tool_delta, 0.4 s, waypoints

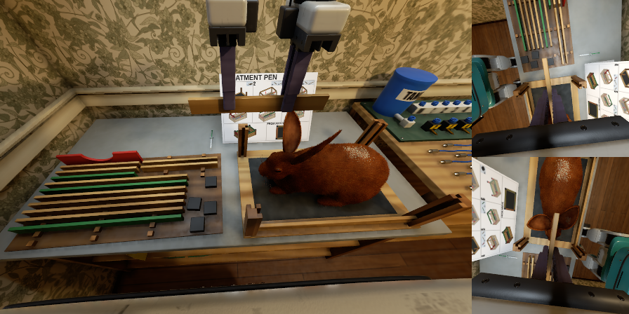R 113 192 319, 0 100 0, 5 0 -100, 12. L -14 183 312, 0 100 0, -6 0 100, 9. Base. Head -3 50. Camera 1344, 0 76 64, 100 0 0

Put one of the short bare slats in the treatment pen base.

R500500500500500500488 L500500500500500500515 B500500500 E500499
